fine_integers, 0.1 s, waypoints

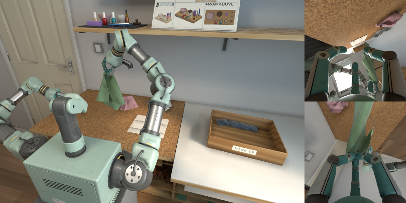R 476 95 368, 29 55 -79, -91 42 -4, 2, tips 0 -8 145, 8 5 146, -7 5 145. L 435 365 149, 22 -82 -53, 97 26 0, 50, tips 0 33 147, 28 -16 146, -29 -17 147. Base. Camera -332 -365 666, 85 22 -47, 25 -97 1
47563,9514,36803,-13805,21151,4295,159,0,-842,14544,778,466,14569,-740,494,14534,43515,36498,14915,13559,17705,-7563,4970,0,3279,14658,2838,-1632,14637,-2854,-1659,14670,0,0,0

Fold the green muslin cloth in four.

47600,9485,37117,-13459,21082,4482,103,0,394,13864,-865,-472,13450,855,-459,13427,43549,36459,14870,13580,17745,-7541,4891,0,3286,14670,2828,-1625,14667,-2828,-1619,14700,-34,22,-1
